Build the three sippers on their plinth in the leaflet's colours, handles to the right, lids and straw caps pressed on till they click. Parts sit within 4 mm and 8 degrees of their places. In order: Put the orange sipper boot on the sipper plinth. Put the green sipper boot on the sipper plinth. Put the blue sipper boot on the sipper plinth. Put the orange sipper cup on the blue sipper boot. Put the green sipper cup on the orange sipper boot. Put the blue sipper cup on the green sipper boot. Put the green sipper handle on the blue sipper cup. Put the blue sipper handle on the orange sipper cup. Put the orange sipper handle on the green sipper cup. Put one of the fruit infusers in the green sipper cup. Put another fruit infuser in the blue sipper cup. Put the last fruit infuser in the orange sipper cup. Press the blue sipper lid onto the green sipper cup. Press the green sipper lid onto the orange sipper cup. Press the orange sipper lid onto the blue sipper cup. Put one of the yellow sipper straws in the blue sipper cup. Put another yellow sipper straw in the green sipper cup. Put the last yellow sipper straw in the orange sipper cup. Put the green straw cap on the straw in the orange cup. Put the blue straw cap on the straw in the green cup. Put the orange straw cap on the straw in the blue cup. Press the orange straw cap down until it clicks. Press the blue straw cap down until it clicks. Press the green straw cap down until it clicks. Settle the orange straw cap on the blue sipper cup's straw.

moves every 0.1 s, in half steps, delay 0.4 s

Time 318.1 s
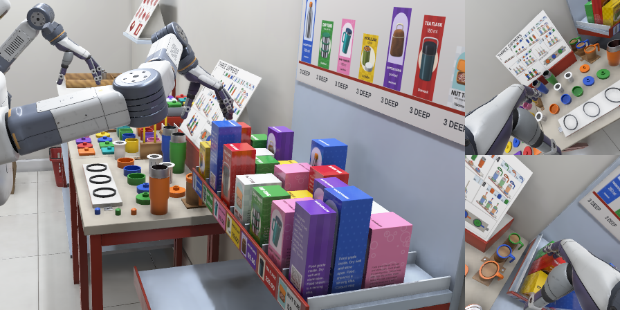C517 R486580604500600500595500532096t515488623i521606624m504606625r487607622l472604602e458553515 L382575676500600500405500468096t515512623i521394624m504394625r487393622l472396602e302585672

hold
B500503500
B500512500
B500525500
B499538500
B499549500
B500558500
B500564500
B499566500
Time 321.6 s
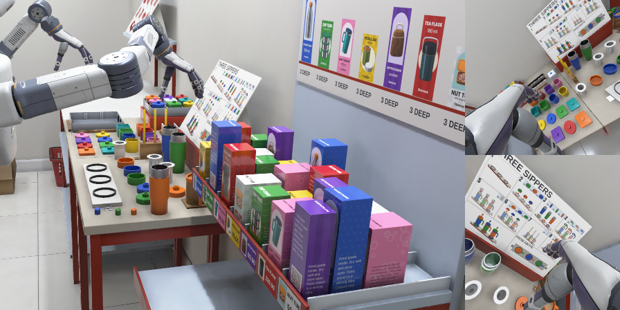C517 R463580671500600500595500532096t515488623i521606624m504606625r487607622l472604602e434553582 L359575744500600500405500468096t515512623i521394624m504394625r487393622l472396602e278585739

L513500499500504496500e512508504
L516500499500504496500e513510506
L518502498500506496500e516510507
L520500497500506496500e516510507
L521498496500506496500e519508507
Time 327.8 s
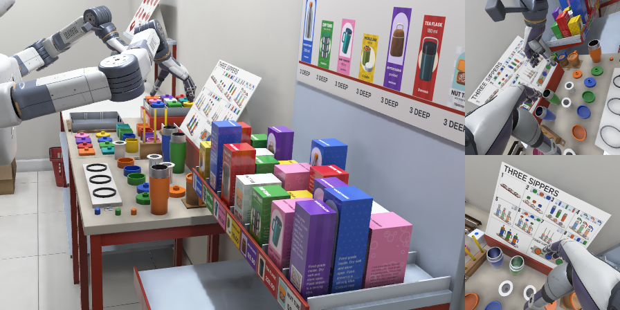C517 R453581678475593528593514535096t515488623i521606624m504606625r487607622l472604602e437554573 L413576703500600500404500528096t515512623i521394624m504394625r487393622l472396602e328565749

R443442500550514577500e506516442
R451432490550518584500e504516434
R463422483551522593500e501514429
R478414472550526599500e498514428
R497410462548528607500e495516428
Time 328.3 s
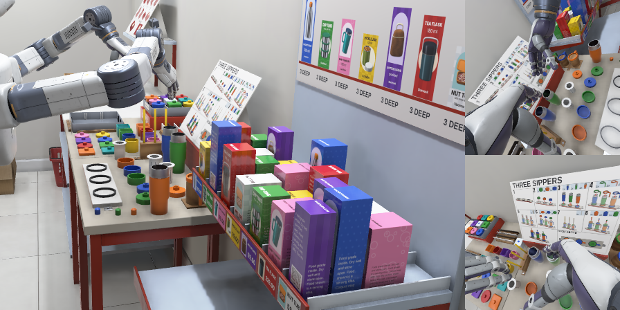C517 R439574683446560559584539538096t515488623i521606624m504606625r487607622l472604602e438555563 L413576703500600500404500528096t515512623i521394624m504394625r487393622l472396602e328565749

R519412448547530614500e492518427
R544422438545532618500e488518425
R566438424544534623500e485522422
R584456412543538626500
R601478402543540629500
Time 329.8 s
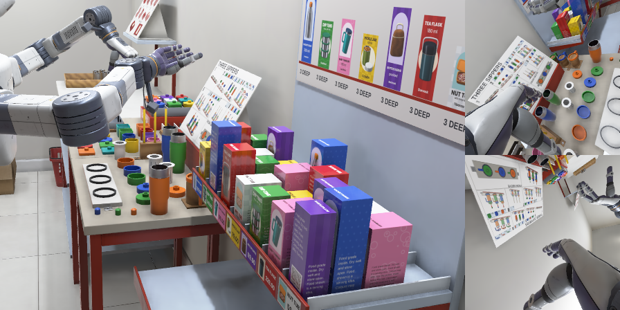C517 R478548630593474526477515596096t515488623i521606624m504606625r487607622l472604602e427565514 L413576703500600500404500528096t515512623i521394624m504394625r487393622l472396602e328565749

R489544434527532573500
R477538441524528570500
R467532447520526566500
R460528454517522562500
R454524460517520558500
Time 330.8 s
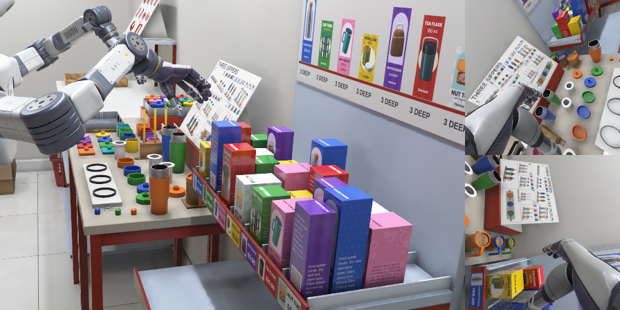C517 R476574593555583492542481589096t515488623i521606624m504606625r487607622l472604602e418564501 L413576703500600500404500528096t515512623i521394624m504394625r487393622l472396602e328565749

R459498483506506532500
R463498486505504527500
R468496487505504523500
R473496491504502518500
R480496494501502513500
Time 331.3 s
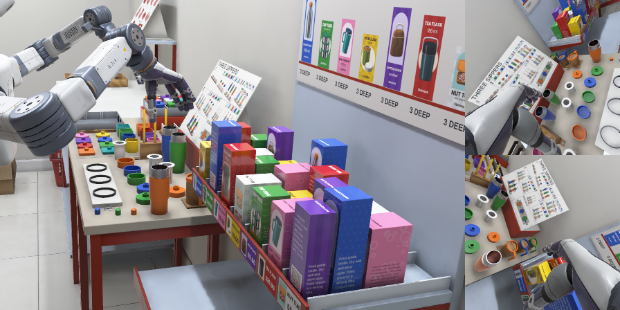C517 R462576587520598497556491582096t515488623i521606624m504606625r487607622l472604602e414564498 L413576703500600500404500528096t515512623i521394624m504394625r487393622l472396602e328565749

R489498497501500509500
hold
hold
R500500500
hold
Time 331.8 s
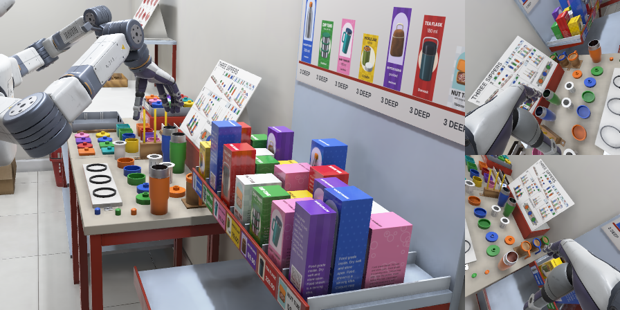C517 R454576585502600500559499581096t515488623i521606624m504606625r487607622l472604602e413564496 L413576703500600500404500528096t515512623i521394624m504394625r487393622l472396602e328565749

Li501500500r500513502l500503502
Li502500500m501500500r501546492l502524507
Li502500500m502500500r502561468l506556494
Lm502500500r502548450l507560465
Lr502520459l504536454
Ll501508468
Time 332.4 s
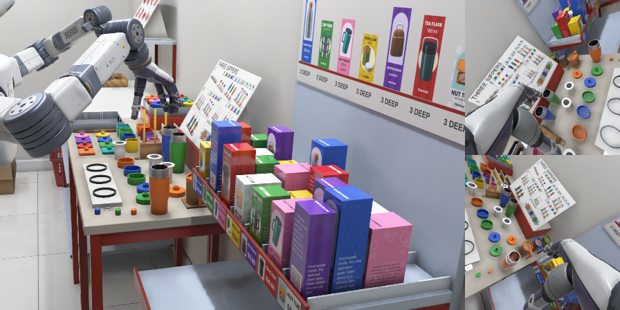C517 R453575585500600500559500581096t515488623i521606624m504606625r487607622l472604602e413564496 L413576703500600500404500528096t515512623i522395624m504394625r488402623l472398604e328565749

Ll500499486
Lt500498501i500503501m500502500r500499494
L500516500t500488501i500515501m500512500
L501542502500502500500t500489501m500512500
L499574503t500487500i501511500m500512500
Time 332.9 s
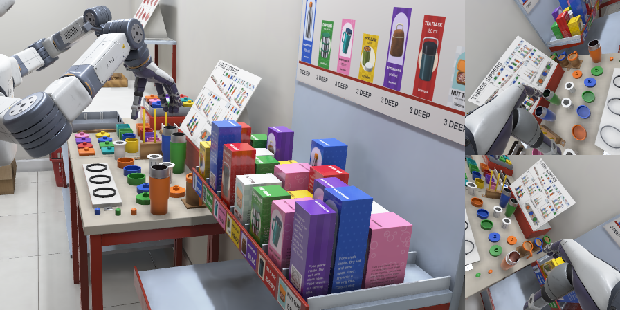C517 R453575585500600500559500581096t515488623i521606624m504606625r487607622l472604602e413564496 L413576703500600500404500528096t515512623i523394624m506394625r490460571l478461564e328565749

L500600504500504500500t500497500i501499500m500501500l500500499e463524504
L499614506498504501500t500483500i500507500m500509499r500500498l500499498
L499618506500506500500t500496500i500504500m500505500r500501500l501500500
L498620504500506500500t500498500m500505500r500500501
L500620504r500500501
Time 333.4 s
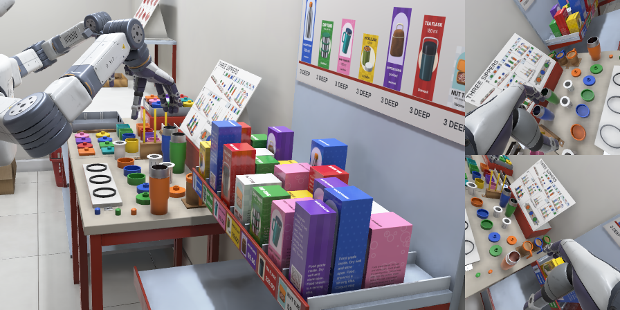C517 R453575584500600500559500581096t515488623i521606624m504606625r487607622l472604602e413564496 L413583703500600500404500529077t515500624i523410625m506406625r490459566l478461560e326568750

L500618504500504500500
L499618506500504500500
L498612504500504500500
L498600504499504498500
L499580503
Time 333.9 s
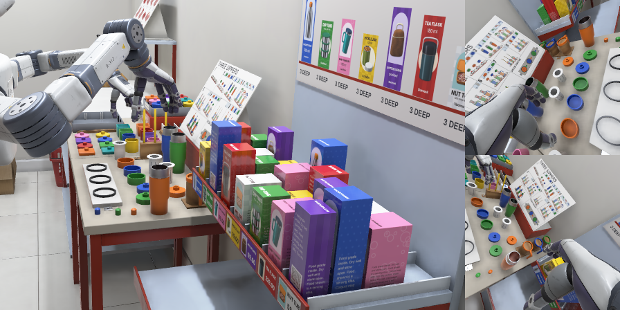C517 R453575585500600500559500581096t515488623i521606624m504606625r487607622l472604602e413564496 L413611704500600500406500533064t515493625i524414626m506413625r490460566l479461560e318575750

L499564503500502500500
L501538502
L500518500
hold
L500500500
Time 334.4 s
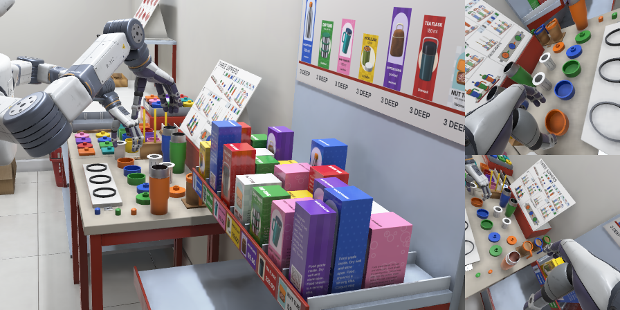C517 R453575585500600500559500581096t515488623i521606624m504606625r487607622l472604602e413564496 L413638705500600499407500536065t515493625i524414626m506413625r490460566l479461560e317581750

hold
L500504500
L502514499
L502526499
L500530500e507498500
L500528500e503502501
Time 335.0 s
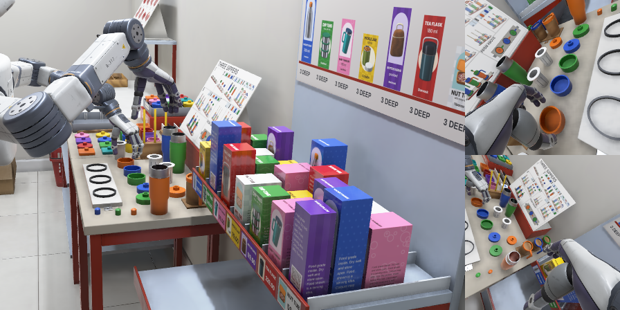C517 R453575585500600500559500581096t515488623i521606624m504606625r487607622l472604602e413564496 L413642705500600500407500536065t515493625i524414626m506413625r490460566l479461560e317582750

L500516500e503498501
Le500502500
hold
hold
Lt500498500i500501500m500502500
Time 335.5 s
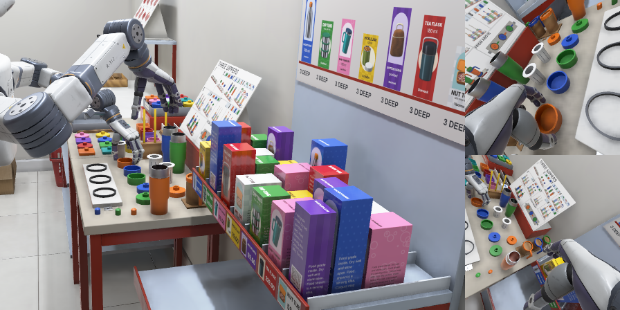C517 R453575585500600500559500581096t515488623i521606624m504606625r487607622l472604602e413564496 L413647705500600500407500536065t515493625i524414626m506413625r490460566l479461560e318582750

Lt500496500i500504500m500505500
Lt500496500
Lt500496500i500504500m500505500
Lt500496500i500505500m500505500
Lt500496500m500505500
Lt500501500i500505500m500499500
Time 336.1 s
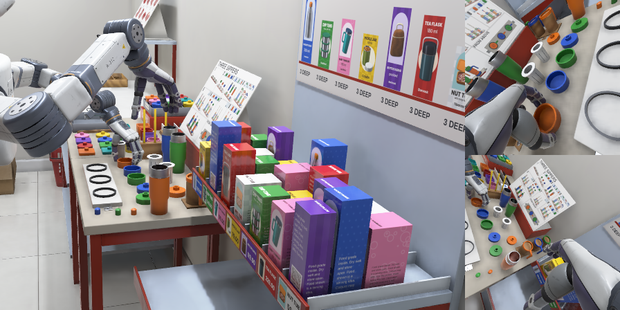C517 R453575585500600500559500581096t515488623i521606624m504606625r487607622l472604602e413564496 L413648705500600500407500536059t515491625i524416626m506416625r490460566l479461560e318582750

Lt500495500i500502500m500502500l500500499
Lt500487499i499504499m500505499r500500497l500500498
Lt501480498i499507499m500509498l501500497
Lr500500497
L497480492500508500500t501481497i499510499m500510498r500500497l501500497
L495454480500520500500t501482497r500500497
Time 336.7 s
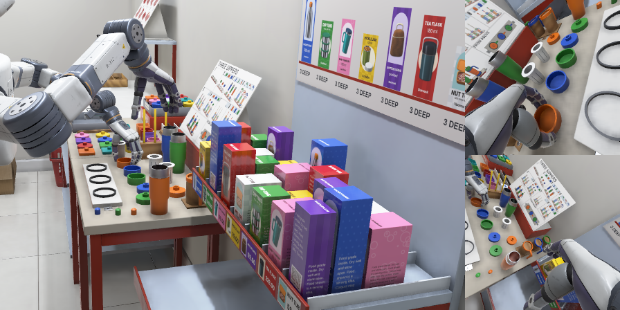C517 R453575585500600500559500581096t515488623i521606624m504606625r487607622l472604602e413564496 L413648705500600500407500536054t515489625i524421626m506420625r490460566l479461559e318582750

L490442457500532500500r500500497l500500498
L485452434500540500500r500500497l500500498
L480468416500544500500
L481480408500544500500i499509499r500499497l500499498
L478488408500544500500
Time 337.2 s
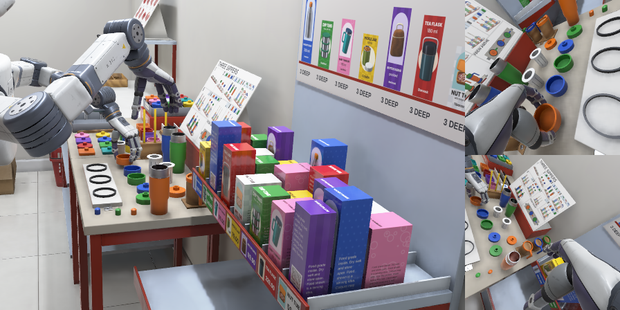C517 R453575585500600500559500581096t515488623i521606624m504606625r487607622l472604602e413564496 L412642703500600500410500544052t515487624i524421625m506420625r490460561l479461555e318582750

L478492408498544501500
L478494408498544501500r499499499l500499499e560504494
L479494405498544501500e568508488
L479498409500542500500e570510484
R500500500 L479502414500540500500r500498499l500499499e570516480
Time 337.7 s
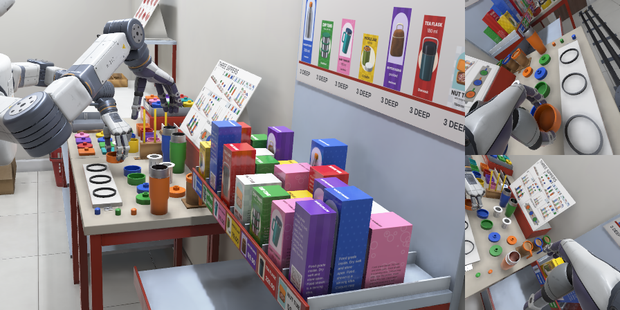C517 R453575585500600500559500581096t515488623i521606624m504606625r487607622l472604602e413564496 L408636683500600501431500573052t515488624i524421625m506421625r490459557l479460552e325582749

L483516435500532500500e553514486
L491526459497524499500
L497526483
L500514496500504500500
hold
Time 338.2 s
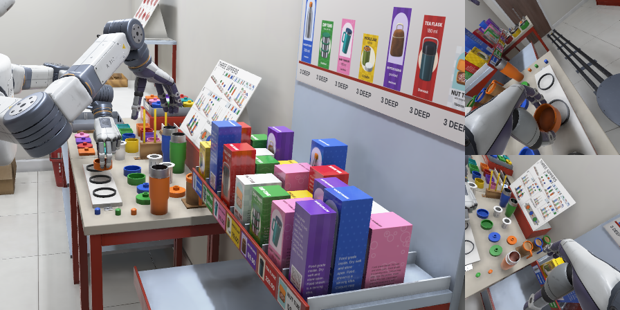C517 R453575585500600500559500581096t515488623i521606624m504606625r487607622l472604602e413564496 L403636661500600501461499592052t515488624i524421625m506421625r490458556l478459551e341584747

L500500500500500500500
hold
hold
L500506500
L502512499
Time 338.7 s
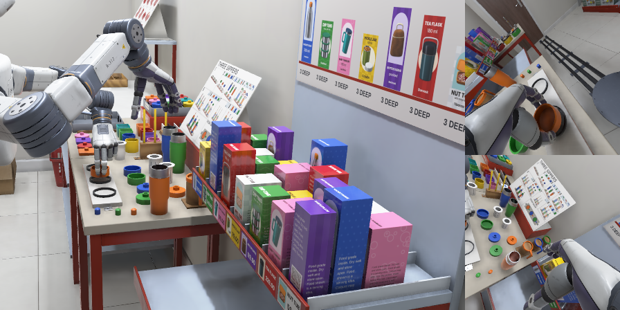C517 R453575585500600500559500581096t515488623i521606624m504606625r487607622l472604602e413564496 L402639657500600500468500595052t515488624i524421625m506421625r490457556l478458551e346587745

L502514499
L502512499
L500510500
L500510500
L500512500
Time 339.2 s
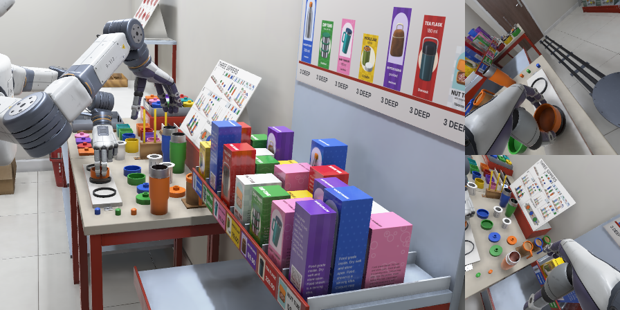C517 R453575585500600500559500581096t515488623i521606624m504606625r487607622l472604602e413564496 L402641657500600500468500595052t515488624i524421625m506421625r490457556l478458551e346587745

L500512500
hold
hold
hold
Lt501486498i499507499m500507498
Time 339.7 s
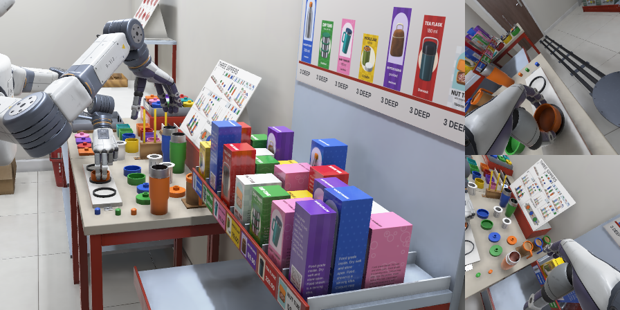C517 R453575585500600500559500581096t515488623i521606624m504606625r487607622l472604602e413564496 L402644657500600500468500595052t515488624i524421625m506421625r490457556l478458551e346589745

Lt500495500i500502500m500502500
Lt500501500i500499500m500499500
L500502500t500503500i500497500m500497500
Lt500504500i500495500m500495500
Lt500505500i500493500m500493500r500502504l500501504
Lt500503500i500495500m500496500r500501504l500501503
Lt500501500r500502507l501502506
L501494502500502500500r500500504l501501503
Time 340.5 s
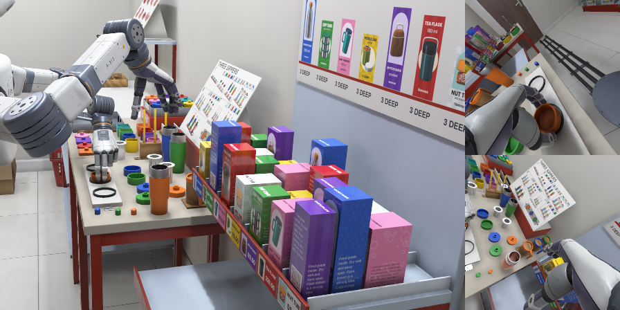C517 R453576585500600500559500581096t515488623i521606624m504606625r487607622l472604602e413564496 L402644657500600500468500595058t515491624i524418626m506417625r490457556l478458551e346589744

L504468502500506500500r500499503l500500503
L512444504500510500500r500500502l500500502
L540448511500522500500
L567470520500534500500
L586490524500542500500r500501501l501500501
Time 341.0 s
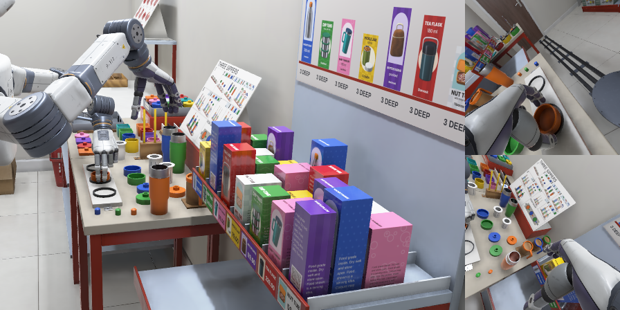C517 R453576585500600500559500581096t515488623i521606624m504606625r487607622l472604602e413564496 L402643658500600500469500595066t515494624i524413626m506413625r490458563l478460557e346588744

L590500524500544500500e576506462
L588506523500544500500r500501501e580506455
L580512523500542500500r500500501e575506454
L557526516500532500500e554512462
L532538510500522500500
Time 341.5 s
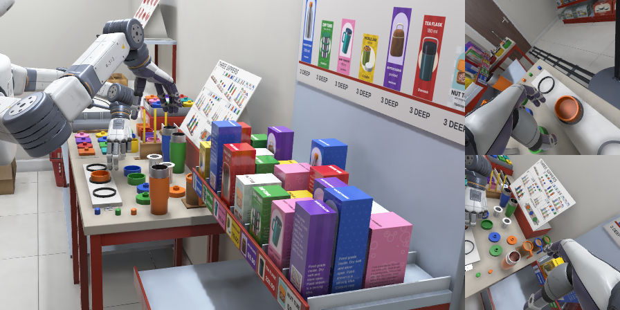C517 R453576585500600500559500581096t515488623i521606624m504606625r487607622l472604602e413564496 L415635661500600500492500600066t515494624i524413626m506413625r490460565l479461559e354587741

L512530504
L501514502502504499500
hold
hold
hold
